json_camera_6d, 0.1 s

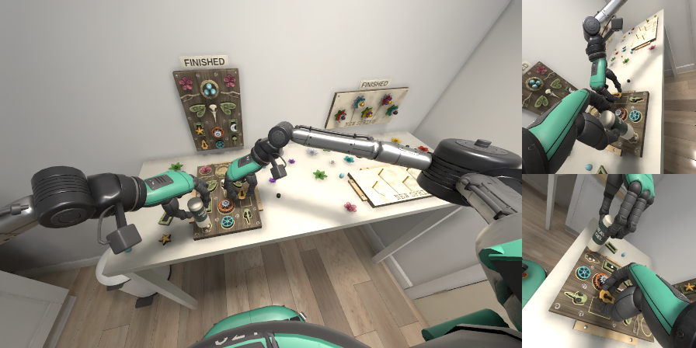R -58 59 528, -2 71 71, -100 4 -6, 21, tips 15 28 125, 24 63 126, 7 65 125, -10 41 61, -21 40 55. L -157 80 418, 11 58 81, -64 66 -39, 28, tips 16 -25 124, 24 -68 125, 6 -68 125, -10 -43 56, -22 -42 51. Base. Head -12 42. Camera 498, 1 -69 -72
{"right": {"position": [-0.058, 0.059, 0.528], "rotation": [0.068, 0.704, -0.707, -0.998, 0.037, -0.059], "gripper": 0.021, "thumb": [0.015, 0.028, 0.125], "index": [0.024, 0.063, 0.126], "middle": [0.007, 0.065, 0.125], "ring": [-0.010, 0.041, 0.061], "little": [-0.021, 0.040, 0.055]}, "left": {"position": [-0.157, 0.080, 0.418], "rotation": [0.761, 0.471, -0.446, -0.639, 0.664, -0.389], "gripper": 0.028, "thumb": [0.016, -0.025, 0.124], "index": [0.024, -0.068, 0.125], "middle": [0.006, -0.068, 0.125], "ring": [-0.010, -0.043, 0.056], "little": [-0.022, -0.042, 0.051]}, "base": [0.000, 0.000, 0.000], "head": [-0.210, 0.736]}

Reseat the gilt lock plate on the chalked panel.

{"right": {"position": [-0.058, 0.059, 0.528], "rotation": [0.068, 0.704, -0.707, -0.998, 0.037, -0.059], "gripper": 0.006, "thumb": [0.016, 0.033, 0.124], "index": [0.023, 0.060, 0.126], "middle": [0.007, 0.063, 0.125], "ring": [-0.010, 0.041, 0.060], "little": [-0.021, 0.041, 0.055]}, "left": {"position": [-0.157, 0.076, 0.413], "rotation": [0.761, 0.471, -0.446, -0.639, 0.664, -0.389], "gripper": 0.013, "thumb": [0.017, -0.034, 0.122], "index": [0.023, -0.065, 0.125], "middle": [0.006, -0.064, 0.124], "ring": [-0.010, -0.043, 0.055], "little": [-0.021, -0.041, 0.052]}, "base": [0.000, 0.000, 0.000], "head": [-0.210, 0.734]}
